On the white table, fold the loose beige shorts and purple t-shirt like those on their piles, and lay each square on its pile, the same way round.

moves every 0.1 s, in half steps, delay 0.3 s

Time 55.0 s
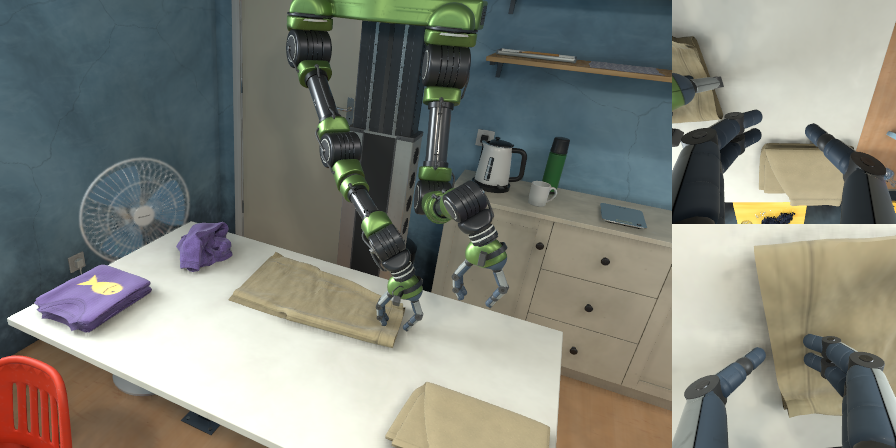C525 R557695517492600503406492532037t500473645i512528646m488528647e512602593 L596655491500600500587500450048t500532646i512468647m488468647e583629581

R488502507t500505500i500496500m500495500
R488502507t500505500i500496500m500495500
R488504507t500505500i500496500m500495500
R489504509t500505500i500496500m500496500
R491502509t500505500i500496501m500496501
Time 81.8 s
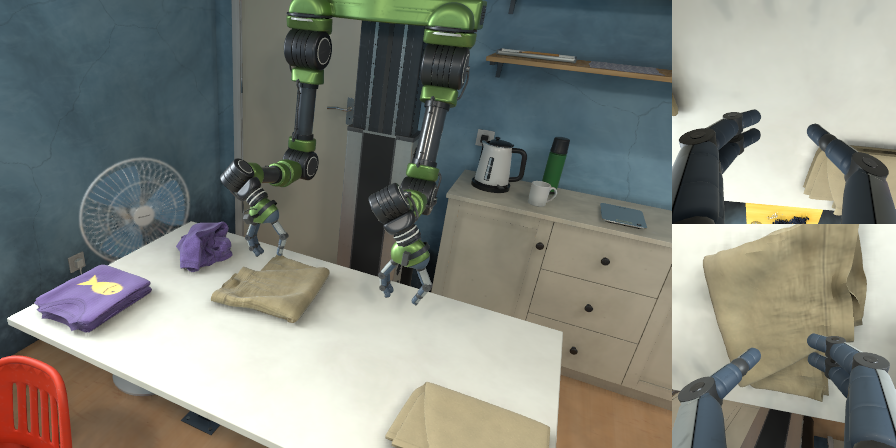C525 R467672563516597482409521536051t500465645i512533646m488534646e481634654 L553663501497600502590504457051t500534646i512467647m488467647e572629584

R553504512505498510500 L409522523500494502500
R551504512507498510500 L411522522500494504500
R551504510507498510500 L412522524502496504500
R551506510507498510500 L408522527502496504500
R553508510507498510500 L404522529502496504500
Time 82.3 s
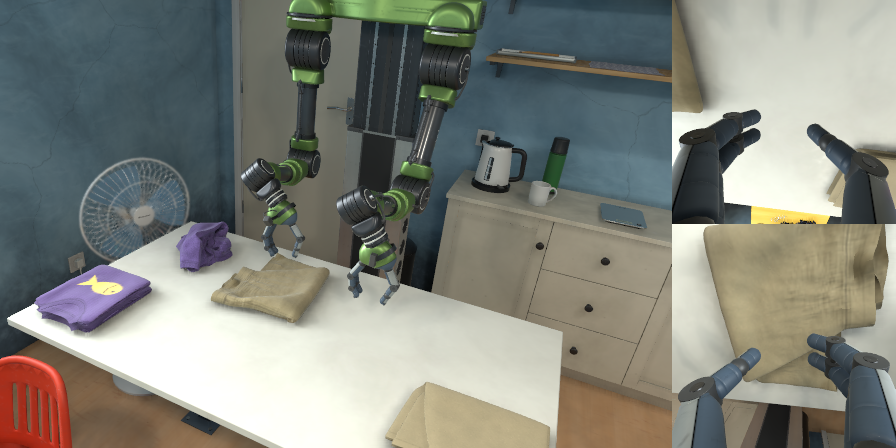C525 R477673565508599487407512535051t500465645i512533646m488534646e483634659 L534667505495600502591505460051t500534646i512467647m488467647e566628583

R553510510509498509500 L398524533500496504500
R555514510509498509500 L394526538500496504500
R555516510509498509500 L393528542500496504500
R553520510509498509500 L393528542502496504500
R551522510509498509500 L397528541502494504500
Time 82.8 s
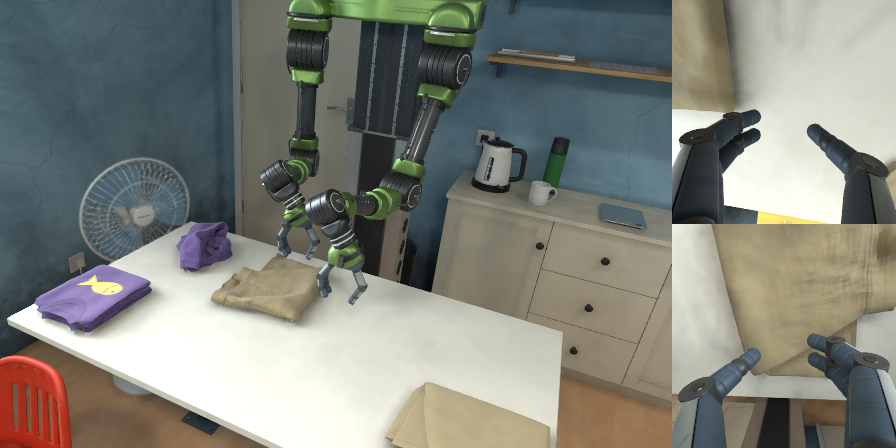C525 R489675567501600493406503534051t500465645i512533646m488534646e484634661 L513673512493600503593508463051t500534646i512467647m488467647e557625581

R547524509509498509500 L405528541
R541524507509498509500 L418528536500496504500
R534526506509498509500 L434530531500496504500
R524526504509498509500 L453530521500496506500
R516526505509500507500 L471530514500496504500
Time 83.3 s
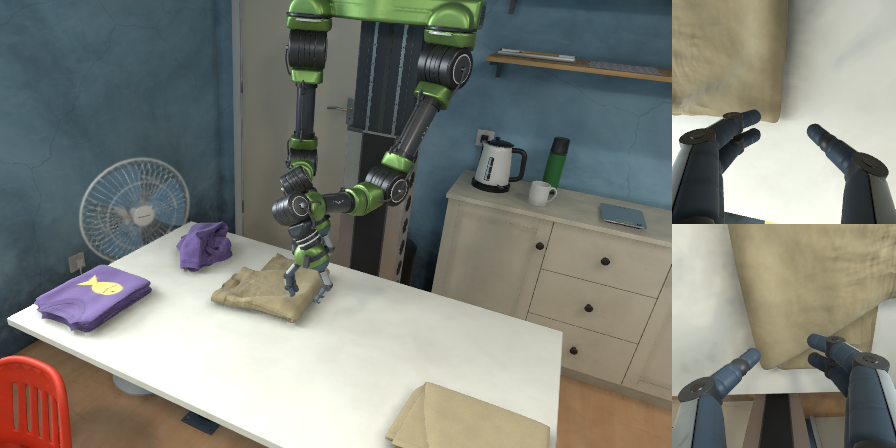C525 R498680569494600499406494533051t500465645i512533646m488534646e483634660 L492679520491600504594510466051t500534646i512467647m488467647e546621580

R508526501504500506500 L487530509
R504528502 L496532504
R502530502 L500532504
R502532502 L500532502
R502532502 L502530502
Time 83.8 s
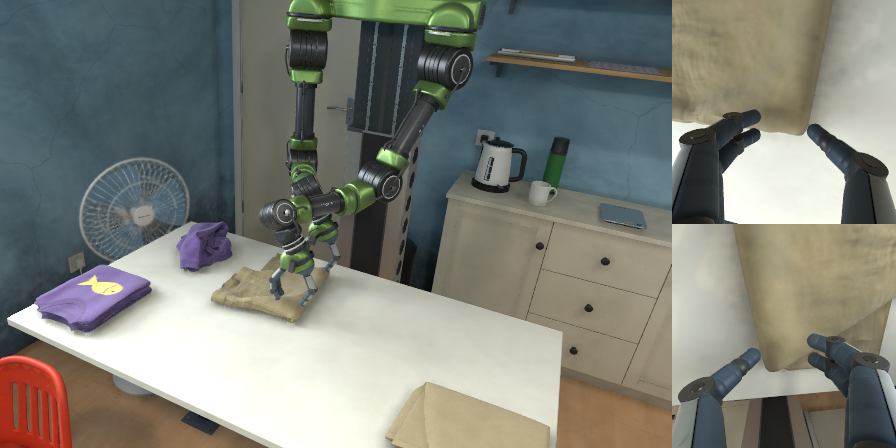C525 R501685569489599504406488532051t500465645i512533646m488534646e483634658 L486685522489599504594512468051t500534646i512467647m488467647e543619580

R502530502 L502526502
R500524502 L502522500
R500520502 L500518500
R500516500 L500514500
R502512500 L500510502
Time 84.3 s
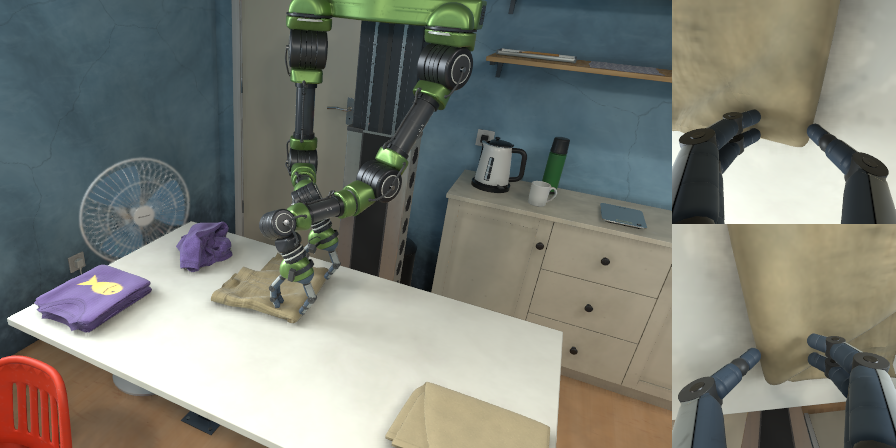C525 R501692569488599504406488532051t500465645i512533646m488534646e483634659 L486691523489599504594512468051t500534646i512467647m488467647e542618579

R502508500 L502508502
L502504502
hold
R500500502
Rt500500501
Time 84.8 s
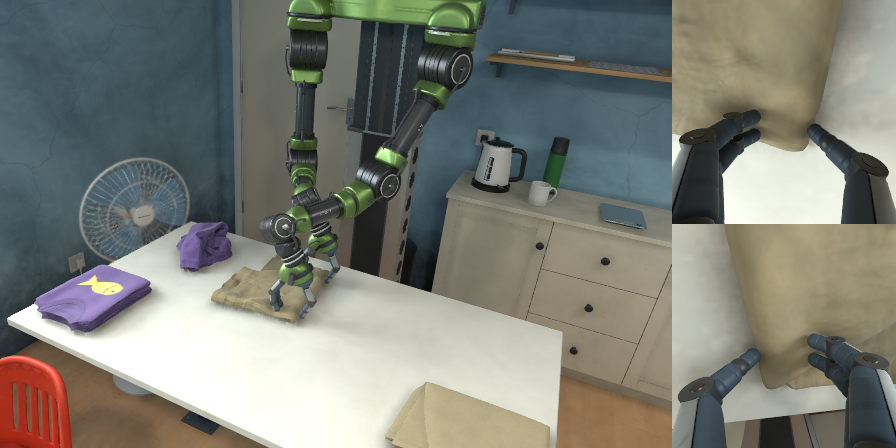C525 R502694569489599504406488532051t500465645i512533646m488534646e483634658 L486694522489599503594512468051t500535646i512467647m488467647e541618579

Lt500501500
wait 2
L500500502
R500502502 L500502502
R500504502 L500504502
Rt500500499 L500506502
R500504502 L500508502t500499500
R500504502
Ri500501501
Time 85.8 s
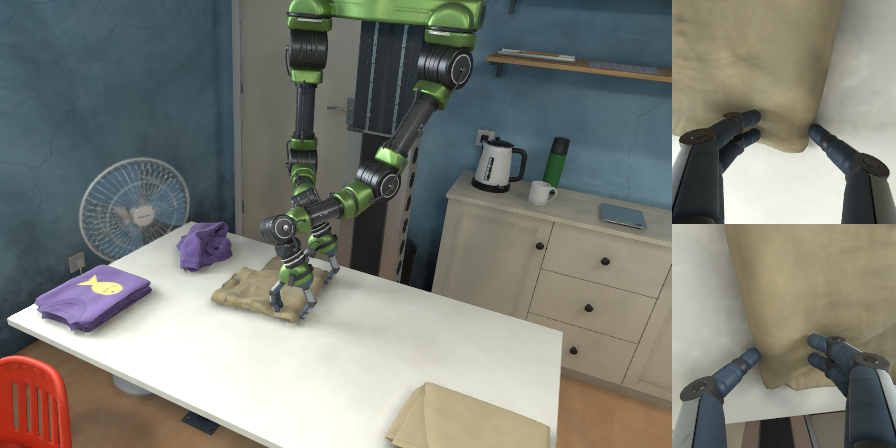C525 R501694569488599504406488532052t500465646i512533646m488534646e483634659 L486694523489599503594512468052t500535646i512467647m488467647e541618579

hold
Lm500499500
hold
Li500499500
Ri500501500
Rt500504500i500496500m500496500 Lt500496500i500504500m500504500
R500502502t500505500i500495500m500495500 L500502502500500502500t500495500i500505500m500505500
R500504502502500502500i500495500 L500504502502500504500t500495500m500505500
R500504502502500504500t500505500i500494500m500495500 L500504502t500495500i500505500m500505500
R500504502m500495500 L500504502502500504500t500495500i500505500m500505500
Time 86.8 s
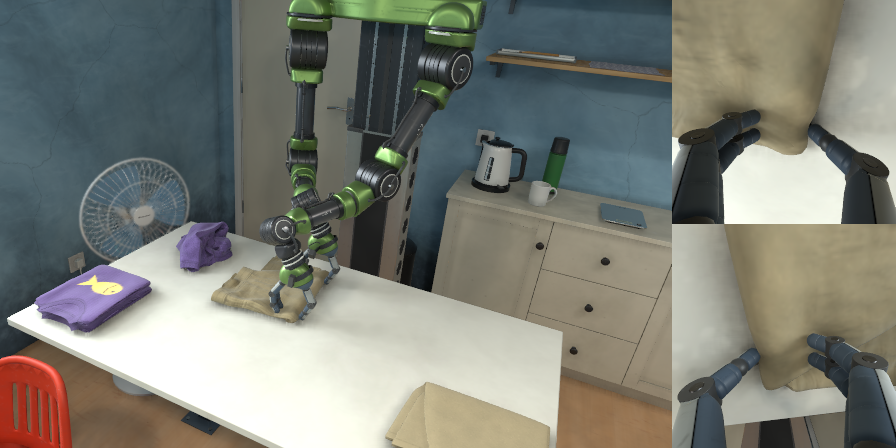C525 R501695569488599504406488532049t500466645i512532647m488533646e483634659 L486695523489599504594512468049t500534646i512467646m488468647e541617578

R498504502502500504500t500505500i500494500m500495500 L500504502500500504500t500495500i500505500m500505500
R498506502502500504500i500494499m500495500 L500504502500500506500t500495500i500505500m500505500
R498506502502500504500t500505500i500494499m500495500 L500504502t500495500i500505500m500506500
R498504502502500506500i500494499m500495500 L500504502502500506500t500495500i500505500m500506500
Rt500504500m500495500 Lt500495500i500506500m500506500
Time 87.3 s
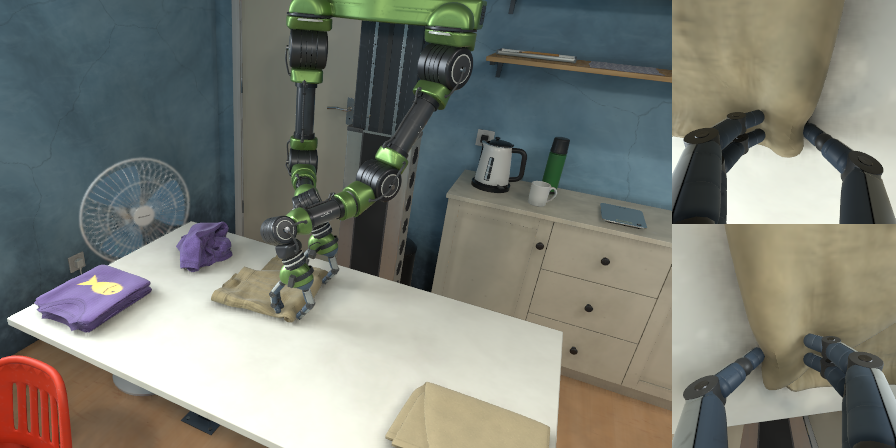C525 R501695569486599505406485532040t500471645i512529647m488528647e483634658 L485695523486599505594515468040t500529646i512471647m488473647e542618579

R498506504502500506500t500505500i500495500m500494500 L500504502502500504500t500495500m500507500
Ri500495500m500494500 L500504502502500504500t500495500i500506500m500507499
R498504504502500504500t500505500i500495500m500494499 L500504502502500506500t500494500i500507499m500508499
R498504504502500504500i500494499m500493499 L500504502t500494500i500507499m500508499
R498504504502500506500t500505500i500493499m500493499 L500504502500500504500t500494500i500507499m500508499
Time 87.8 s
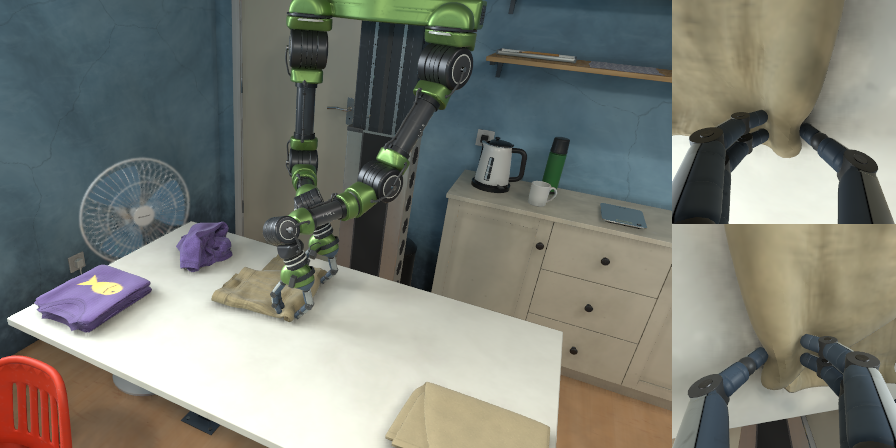C525 R501695569483598506407482532033t500475645i512526647m488524647e483634657 L485695523483598506593518469031t500524646i512475647m488477648e543619579

Rt500505500 L500504502500500504500t500499500m500508499
R500506504502500506500t500505500m500493499 L500504502500500504500i500506500m500508499
Rt500502500i500494500 Li500506500m500503499
R500504504t500499500 Li500507499
Rt500499500i500494499m500498499 Li500508499
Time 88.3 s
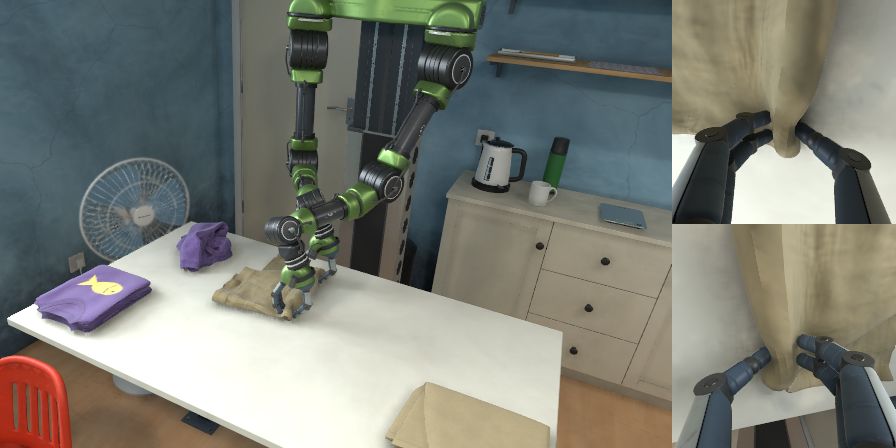C525 R500695569480598507408479532025t500479646i512522647m488520647e483634656 L484695523480598507593521469023t500520646i512479647m488482648e544619579

Ri500492499 Lt500494498i500506498m500507498
Lt500484494i500514495m500515495
Rt500501500i500497499 Lt500475488i500521491m500522491
Rt500511496i500490496m500491497 Lt500475488i500522491m500522490
Rt500520492i500483493m500483494 L504504500500500500500
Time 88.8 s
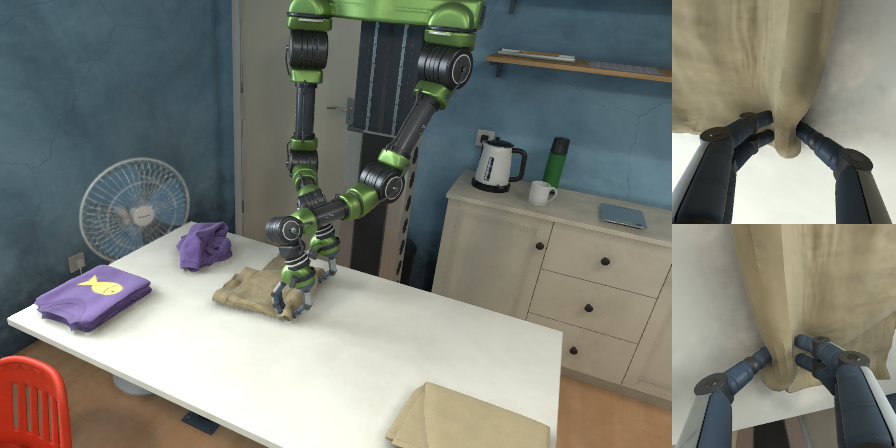C525 R500695569479597507408477532023t500479645i512520648m488520647e483634656 L484695523479598507592522469020t500520646i512482648m488484647e544619579

Rt500526487i500478490m500479491 Lt500480490i500518492
Rt500521490i500480492m500481492
hold
hold
hold
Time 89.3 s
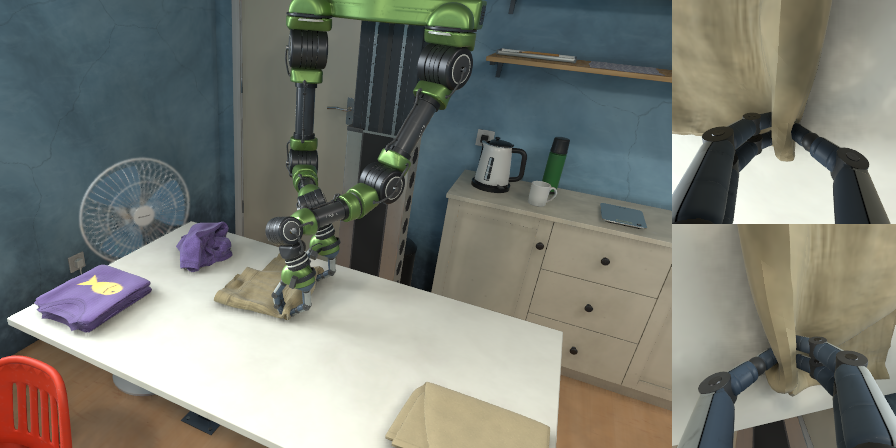C525 R500695570478597508408477532010t500488642i512515646m488516645e483634656 L484695523479597507592523469009t500513643i512486645m488488646e544619579

hold
R502502502 L502500500
R502492502e500488502 L502490500e498486498
R502474502e500470502 L502474500e498468498
R502454502e500454502 L502452500e500452498
R502436502m500482493e500446502 L502436500e500446500
R502432504e500444500 L502432502e500444500
R500436504e500444500 L502434502e500444498
R500442502e500444500 L500440502e498442498
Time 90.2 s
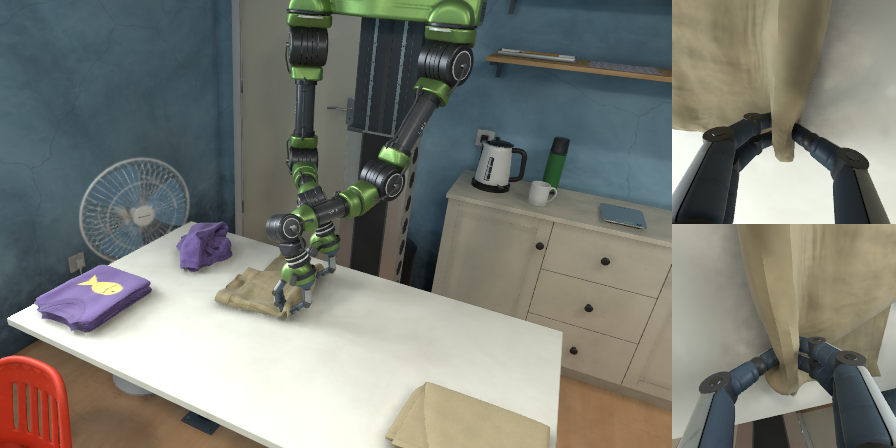C525 R500690569479597508408477531009t500488642i512514646m488515645e483629656 L484690523479597507592522469009t500513643i512487645m488488646e545614579

R500444502i500481492m500482492e500444498 L500442500e498442496
R502446500e500444498 L500446500e498442496
R502454502e500444498 L502452500e498442496
R502468502e500454498 L502468500e496452494
hold
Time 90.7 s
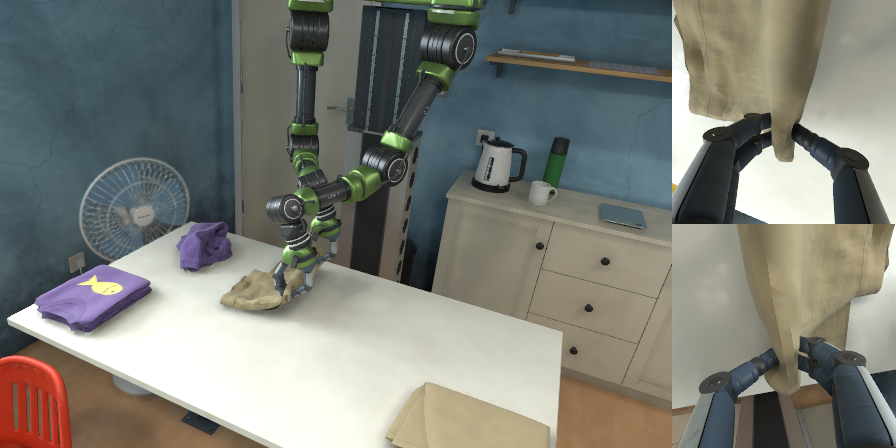C525 R500678570479597508408477531009t500488642i512514646m488515646e483617656 L484678523479598507592522469009t500513643i512487645m488488646e545603580

hold
hold
hold
hold
hold
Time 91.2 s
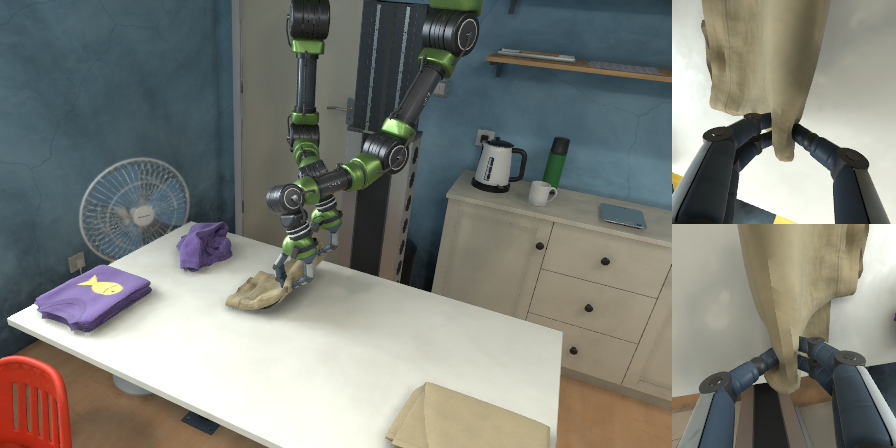C525 R500673570479597508408477531009t500488642i512514646m488515646e483612656 L484673523479598507592522469009t500513643i512487645m488488646e544597579

R502494500500498500500 L502492500
R502488498498498498500 L504486498500498500500
R500480496498496498500 L506478494500496498500
R500474494498496496500 L507474491
R499466490500494496500 L507466487500496496500
R499460488500494496500 L509460483498494496500
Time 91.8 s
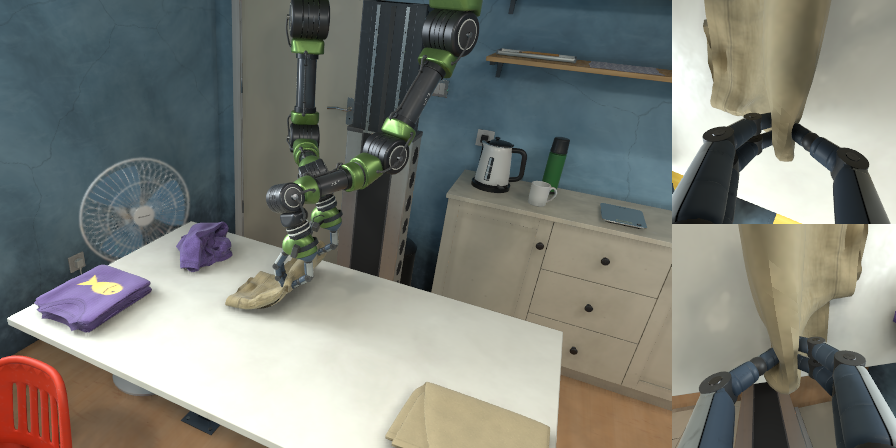C525 R500672569479598507407478531009t500488642i512514646m488515646e483612656 L484672523479598507593522470009t500513643i512487645m488488646e545597579

R501452484498492494500 L511452479498492494500
R499448482498492494500 L514448477498492494500
R499446480498490494500 L514444475500492494500
R498446478498490494500 L514444475500490494500
R500446476498490494500 L514444473500490494500
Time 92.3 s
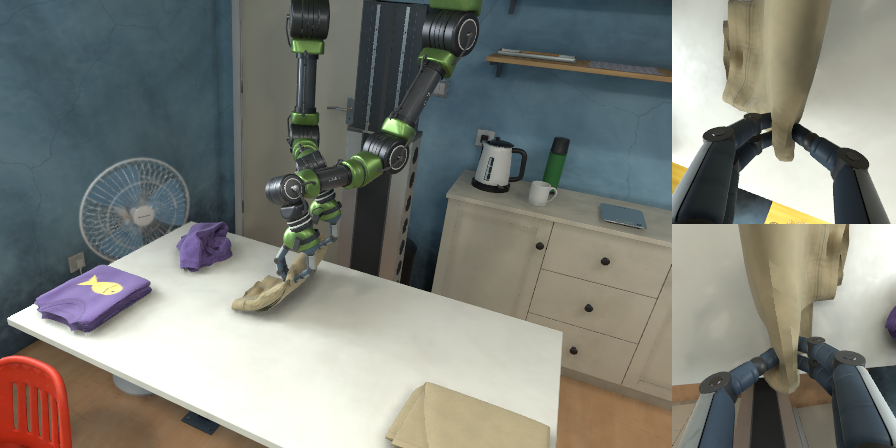C525 R500664566482598505405482527009t500488642i512514646m488515646e484612654 L486664519482598505595519473009t500513643i512487645m488488646e544596578

R500448476498490494500 L514446473498490494500
R502450476500490502500 L516448473500492502500
R502450476501490510500 L518448471501492510500
R504448474501490516500 L520450469501490516500
R506448472503490520500 L520450469501490520500
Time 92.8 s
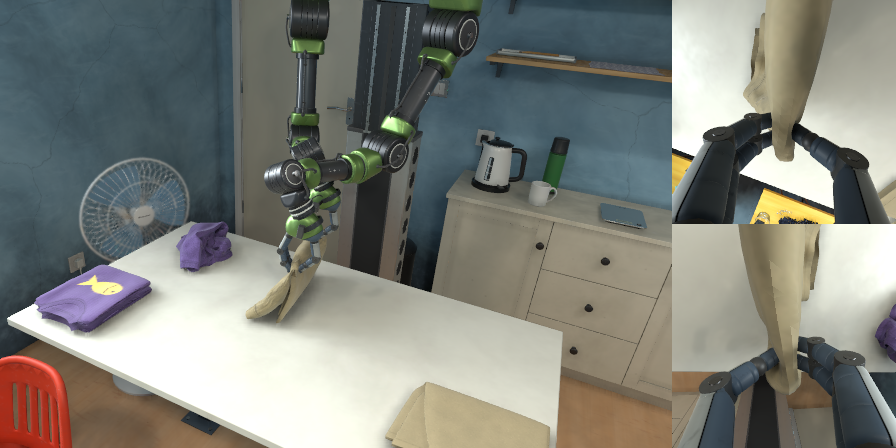C525 R499654561486599503403485520009t500488642i512514646m488515646e484611648 L489653513485599503597515479008t500513643i512487645m488488646e543594575

R506448472504492522500 L518450467501490520500
R506450472504492522500 L518450467504492522500
R506452470501490520500 L518452467504492522500
R504454470501490520500 L518454467504492522500
R504458470503490520500 L518458467502490522500
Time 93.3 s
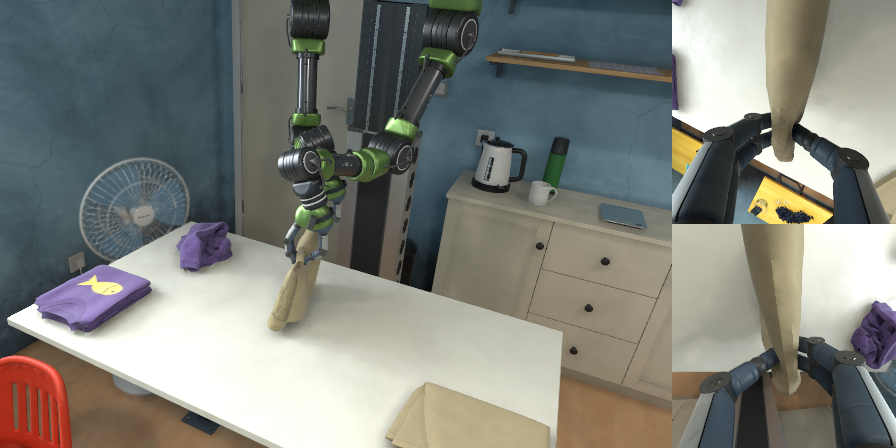C525 R500644555473596503405473514009t500488642i512514646m488515646e486609638 L492644506473596503595528486008t500513643i512487645m488488646e548595572

R504462472504490522500 L520462467501490520500
R502468472504490522500 L522466470501490520500
R500472474502490522500 L522470472503490520500
R498476474500486522500 L524474474502486522500
R496480476498482522500m500481492 L524480476500482524500
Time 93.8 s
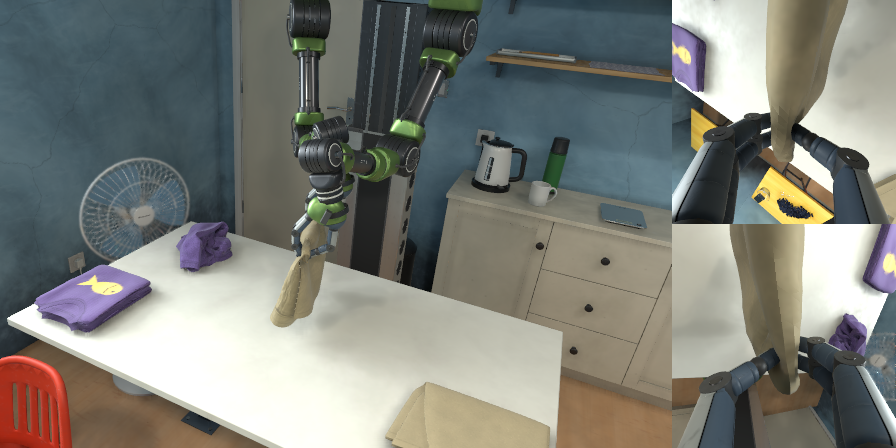C525 R500635548459591503409459507009t500489641i512514646m488515646e490606628 L495636499459591503591541492008t500513643i512487645m488488646e552595568

R494482476498480524500 L528484478498480524500
R494486478498478524500 L528484478498478526500
R494486478498478526500 L530484478498478526500
R492488478496478526500t500517492 L530486478498478526500
R492490478496478526500 L533488480496478524500
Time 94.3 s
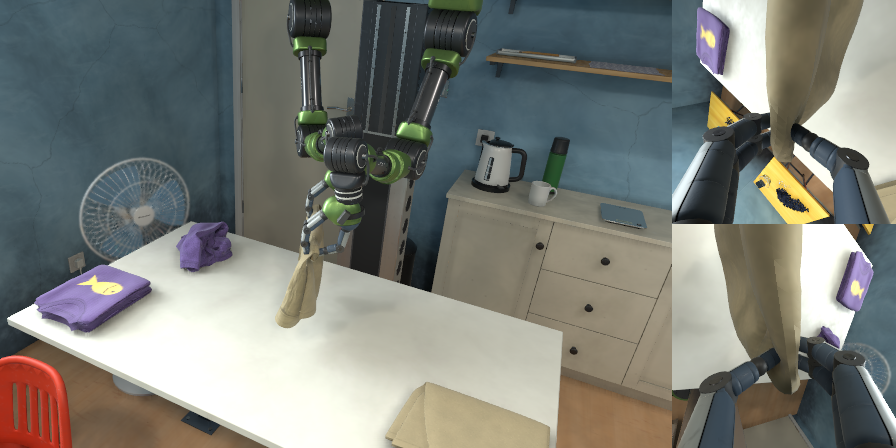C525 R499632543445584497416445497008t500489641i512514646m488515646e493604623 L500632494445583497583555502008t500513642i512487645m488488646e558597568

R490492479498478524500 L533492482496478524500
R490492479498476524500 L531492486496478524500
R490492479498476524500 L529492490498478524500
R489494481495474520500 L528492494497474520500
R485494481495472516500 L530494498495472516500
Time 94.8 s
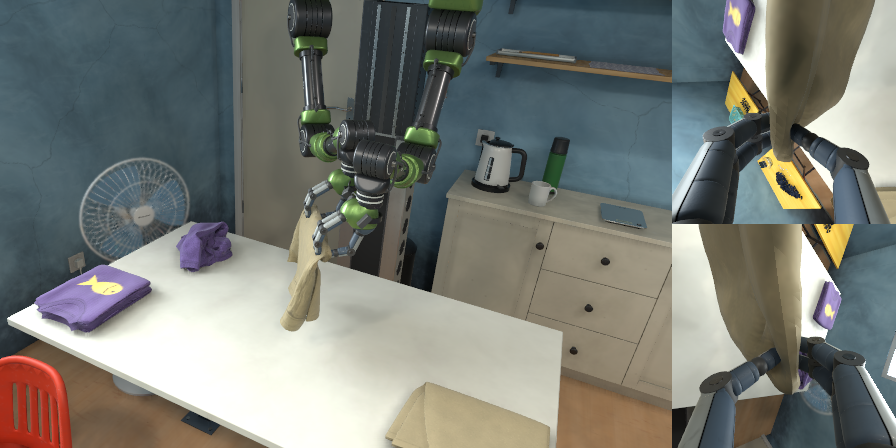C525 R497630537433573486429431486008t500489641i512514646m488515646e496603621 L506630489432572486571569513008t500512642i512487645m488488646e565601571

R483496483495470512500 L528494500495470512500
R479496483495468510500 L528496504495468510500
R477496484495468510500 L524496504495468510500
R475496484495468508500 L525496506495468510500
R475496482495468508500 L525496508495470510500
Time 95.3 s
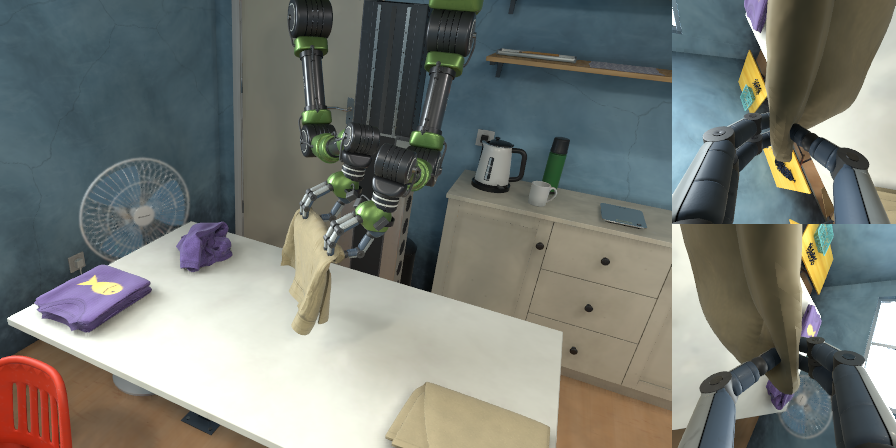C525 R494629532429564471441423476008t500489641i512514646m488515646e496604623 L512628487429564470559577524008t500512642i512487645m488488646e570604577

R475498482495468508500 L525496508495468510500
R475498482495468510500 L521496511495468508500
R475496482495468508500 L519496511495468508500
R475496482494468506500 L517496513496468506500
R476496480496466504500 L515496513496468504500
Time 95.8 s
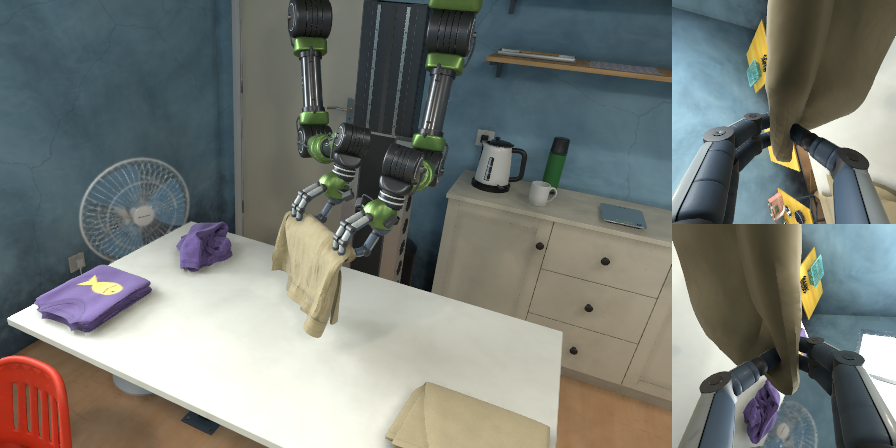C525 R490628528433559455450420467008t500489641i512514646m488515646e493606626 L516628488433558455549581532008t500512642i512487645m488488646e573607584

R476496480496466504500 L513496515498466504500
R476496478498466502500 L513496517498466502500
R476496478498466502500 L514496521498466502500
R476494478498466502500 L514494521496466502500
R478496477498468502500 L512496523498468502500
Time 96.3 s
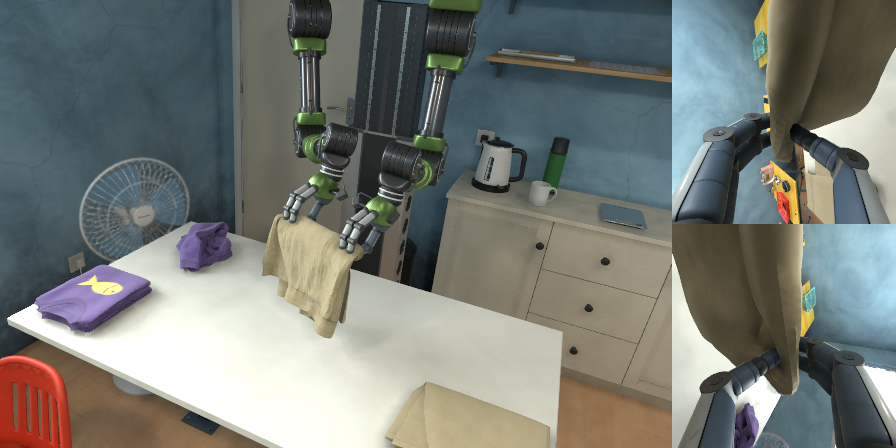C525 R485628523445555438463417459008t500489641i512514646m488514646e490607631 L520628490444555438537584541008t500512642i512487645m488488646e576610593

R481496481498472502500 L510496521498472502500
R485496483498476502500 L507496520498476502500
R487496487498480502500 L505496516498480502500
R489496489498484500500 L505496514498484500500
R491498493498488500500 L503498512498488500500
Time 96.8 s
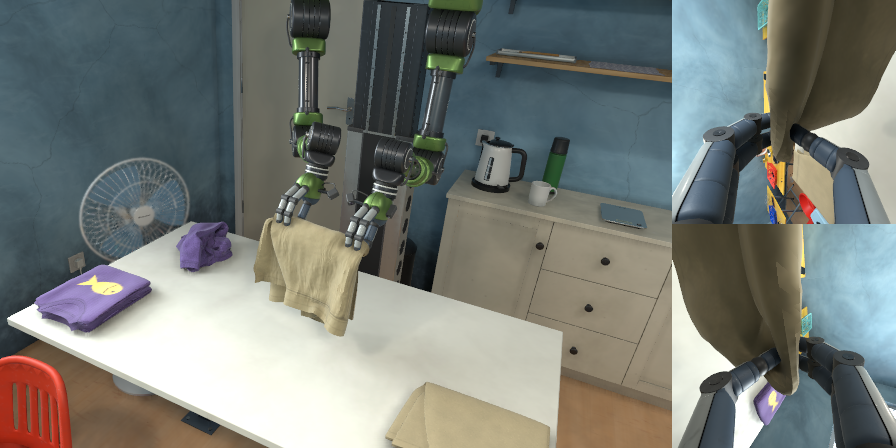C525 R481627517459554427474416453007t500489641i512514646m488514646e487608632 L523627493458553427526585546008t500512642i512487645m488488646e577611600

L503498508
hold
hold
hold
hold
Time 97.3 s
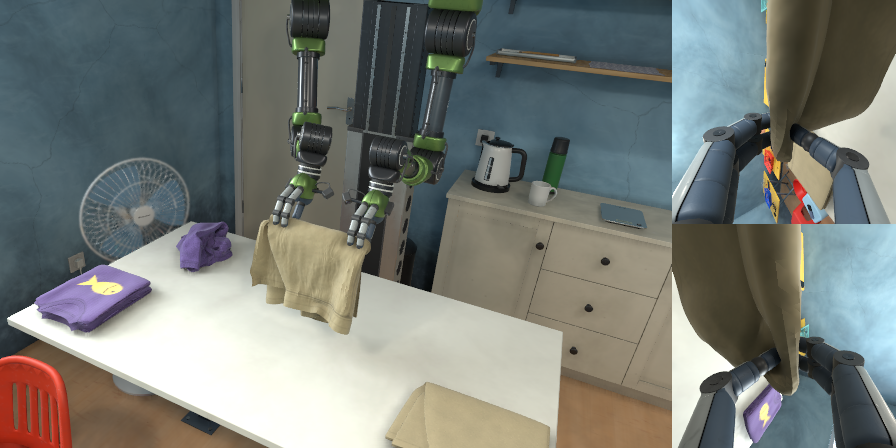C525 R479627515465553423477415452007t500489641i512513646m488514646e486608632 L524627495464553423523585548008t500512642i512487645m488488646e578611602

hold
hold
hold
hold
hold
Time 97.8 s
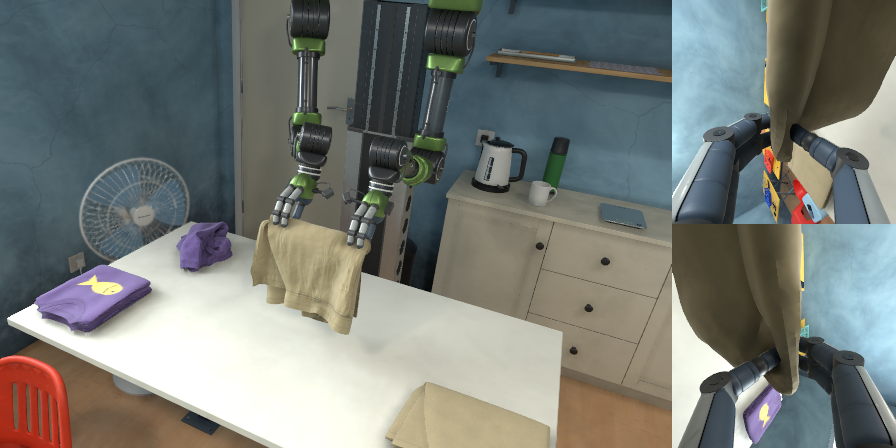C525 R479627515465553423477415452007t500489641i512513646m488514646e486608632 L524627495464553423523585548008t500512642i512487645m488488646e578611602

B500501500
B501507500
B502515500
B503524500
B503532500
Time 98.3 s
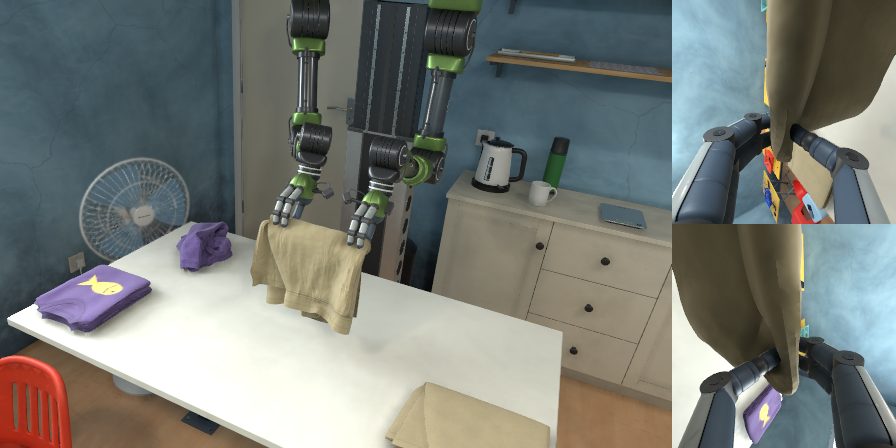C525 R480627515465553423477415452007t500489641i512513646m488514646e486608632 L524627495464553423523585548008t500512642i512487645m488488646e578611602

B504540500
B505546500
B507552500
R500498502 B507557499
B507562499
